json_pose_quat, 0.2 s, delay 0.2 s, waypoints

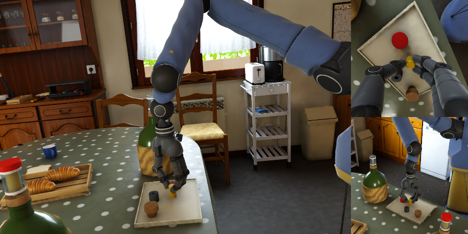R 612 -417 53, -1 0 -100, -52 86 0, 13, tips 0 -19 177, 15 15 178, -15 18 178. Camera 873 446 518, -32 -91 -25, -93 35 -10
{"arm": {"position": [0.612, -0.417, 0.053], "rotation": [0.004, 0.268, -0.963, 0.001], "gripper": 0.013, "thumb": [0.000, -0.019, 0.177], "index": [0.015, 0.015, 0.178], "middle": [-0.015, 0.018, 0.178]}}

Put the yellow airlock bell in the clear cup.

{"arm": {"position": [0.612, -0.418, 0.061], "gripper": 0.000, "thumb": [0.000, -0.011, 0.174], "index": [0.015, 0.010, 0.176], "middle": [-0.015, 0.011, 0.176]}}
